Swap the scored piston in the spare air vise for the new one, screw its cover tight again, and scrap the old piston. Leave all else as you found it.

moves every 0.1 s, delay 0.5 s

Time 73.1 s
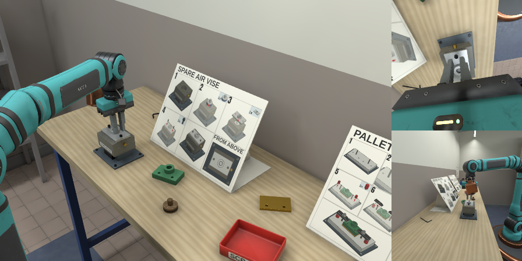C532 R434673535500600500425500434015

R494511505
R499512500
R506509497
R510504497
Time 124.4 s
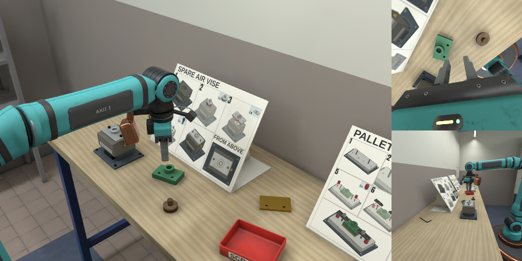C532 R477671489499600501509501400032

hold
hold
hold
hold
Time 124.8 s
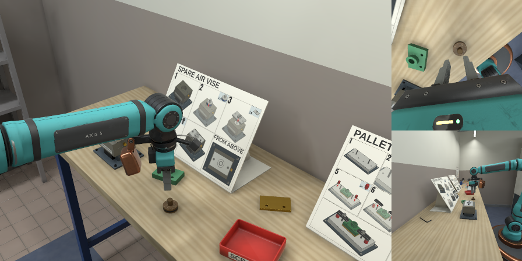C532 R479681470499600501509501400032

hold
hold
hold
hold
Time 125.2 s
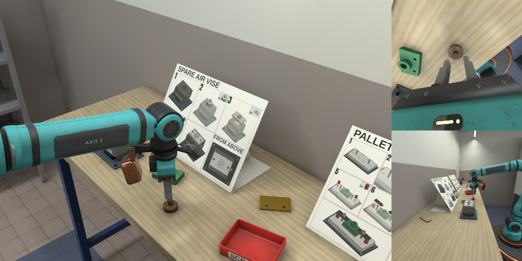C532 R479685469500600500509500400032

hold
hold
R499499500
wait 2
R499504501
R500510501
R501517502
R501520501
R500519501
R499515500
R499509499
R499504499
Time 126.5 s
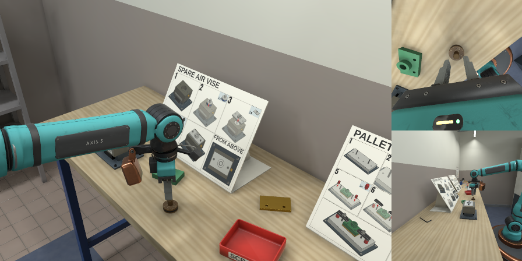C532 R479687469500600500509500400032

hold
hold
hold
R500499500500500499468
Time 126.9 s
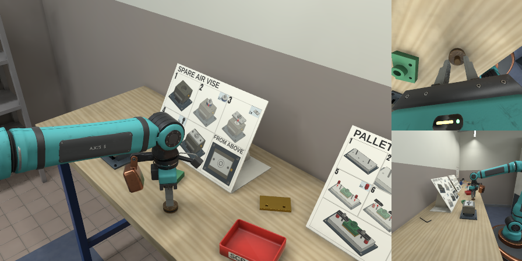C532 R480694469500600500509500400032

hold
hold
R499499499
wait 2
R499495499
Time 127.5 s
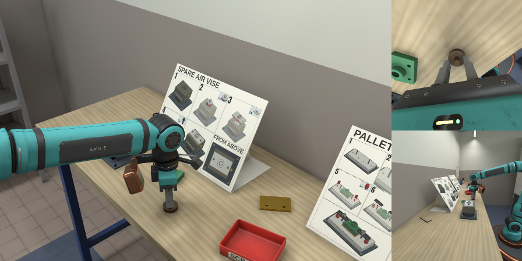C532 R480694469500600500509500400032

R499487499
R501473498
R505457495500501500500
R517451487500505500500
R535455474500510500500
R551466462500514500500
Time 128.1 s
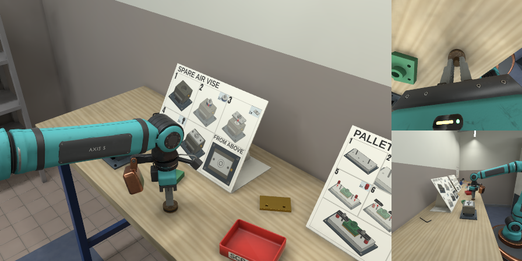C532 R480694469501600500509500400015

R562475454500517500500
R566482451500518500500
R568489449499519499500
R568497449499519499500
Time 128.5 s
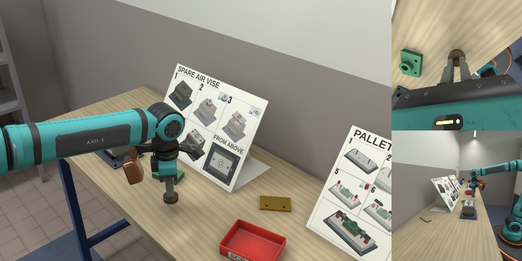C532 R481683468501600500508500400015

R568504448499519499500
R566509450499518499500
R561512453499517499500
R549514463499514499500
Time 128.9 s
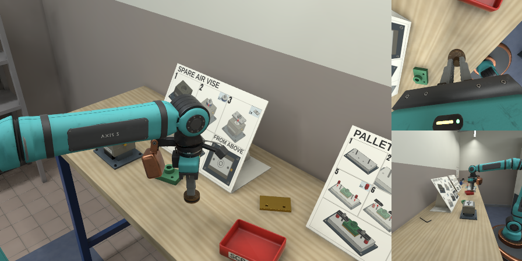C532 R499674455500600501491501400015

R531517476
R515515488
R504510496
R500504499
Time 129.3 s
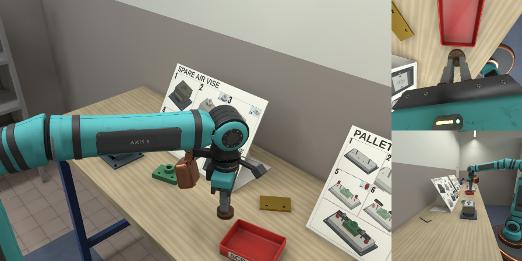C532 R521674438500600501470501405015

hold
hold
hold
R501506502500501501500
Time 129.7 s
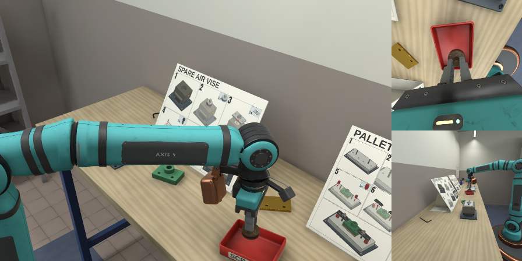C532 R533679428500600500459500409015

R503515503
R504526503
R502532502
R500529501
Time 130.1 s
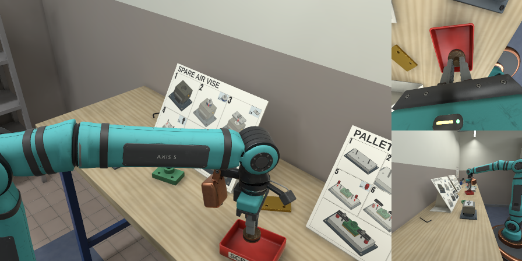C532 R534680427501600500459500409015

R499521501
hold
hold
hold
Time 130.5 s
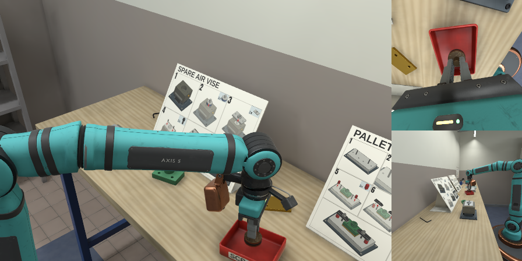C532 R535686428500600500458500409015

hold
hold
R498499499500500500530
hold
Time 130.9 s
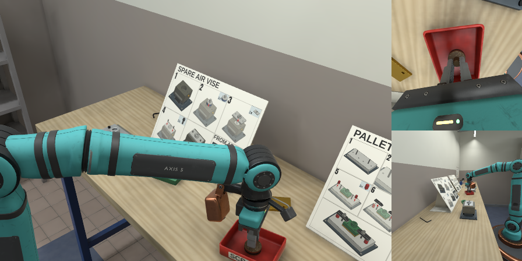C532 R535693428500600500458500409015

hold
R499499500
R499497500
R499490500
R499480500
R499464500
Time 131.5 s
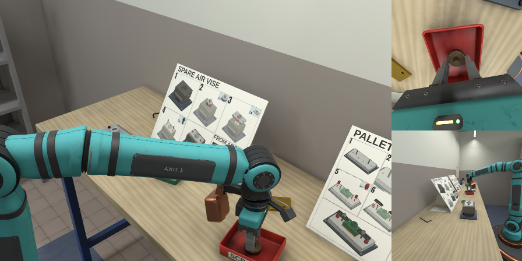C532 R535693428500600500458500409045

R499450500
R499439500
R499434500
R499434500
